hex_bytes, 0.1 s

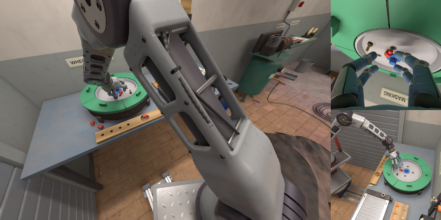R -294 413 578, -3 77 64, -89 28 -37, 38, tips 18 -27 146, 18 27 147, -18 27 147, -18 -27 147. Base. Camera 551, 0 72 69, 100 0 0

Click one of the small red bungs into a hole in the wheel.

7F98127FE7FE8289ADB44800800800800800800800800800800800800800800800
